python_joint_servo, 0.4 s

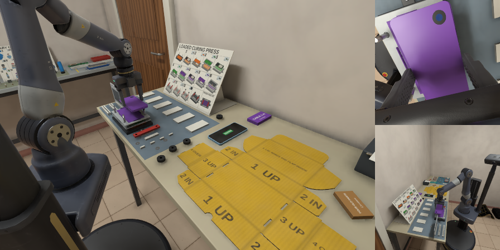R joints 33 19 101 0 60 -63, 369 -197 100, 0 0 -100, 51 -86 0, 74. Torso joints 456. Base. Camera -473 -384 445, 86 -5 -51, -10 -99 -7
arm.servo_j([0.567, 0.324, 1.760, 0.001, 1.056, -1.105])
arm.gripper.move(0.074)
torso.move(0.456)
base.move(0.000, 0.000, 0.000)

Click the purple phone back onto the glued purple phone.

arm.servo_j([0.543, 0.292, 1.816, 0.000, 1.033, -1.072])
arm.gripper.move(0.071)
